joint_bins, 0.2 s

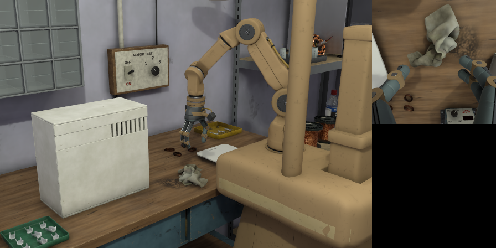R joints -26 25 112 -13 50 -77, 321 131 134, 1 0 -100, 0 100 0, 61, tips 0 -38 122, 10 37 123, -10 37 123. Torso joints 459. Camera -624 1014 578, 72 -64 -28, -67 -75 0

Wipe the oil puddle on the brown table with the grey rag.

128 123 130 127 132 127 150 128 128 128 128 128 128 128 128 128 128
